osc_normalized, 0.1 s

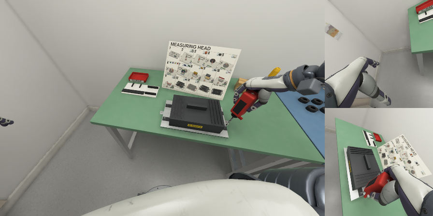R 337 -393 197, -2 2 -100, 93 36 -1, 35, tips 20 20 125, 22 71 125, 6 69 125, -11 43 56, -22 41 51. L 395 455 188, 0 1 -100, -98 -20 0, 96, tips 15 12 123, 23 -106 124, 7 -106 126, -10 -41 66, -22 -39 59. Base. Head -13 49. Camera 126 -18 507, 64 -15 -76, -23 -97 0

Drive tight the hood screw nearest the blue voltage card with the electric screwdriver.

[0.000, 0.000, 0.000, 0.000, 0.000, 0.000, 0.58, 0.000, 0.000, 0.000, 0.000, 0.000, 0.000, 0.000, 0.000, 0.000, 0.000, 0.000, 0.000, 0.000, 0.000, 0.000, 0.000, 0.000, 0.000, 0.000, 0.000, 0.000, -1.00, 0.000, 0.000, 0.000, 0.000, 0.000, 0.000, 0.000, 0.000, 0.000, 0.000, 0.000, 0.000, 0.000, 0.000, 0.000, 0.000, 0.000, 0.000, 0.000, 0.000]
